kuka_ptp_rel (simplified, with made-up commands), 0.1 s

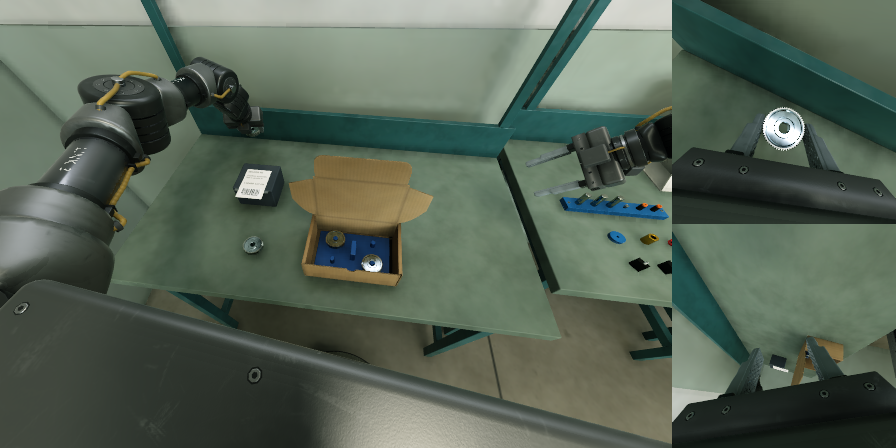R joints 103 51 -110 76 -54 41 10, 614 -337 211, 11 64 -76, -86 -32 -39, 61. L joints 86 31 -105 41 -46 -9 -59, 790 472 93, 54 20 -82, 34 -94 0, 54. Torso joints 785. Base. Camera 121 15 610, 55 13 -82, 23 -97 0

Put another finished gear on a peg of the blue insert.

R: PTP_REL {A1 -0.02, A2 0.03, A3 -0.08, A4 -0.16, A5 0.01, A6 0.16, A7 -0.17}
L: PTP_REL {A1 0.38, A2 4.38, A3 0.72, A4 9.47, A5 -0.63, A6 -2.71, A7 1.31}
L: GRIP(43.7)
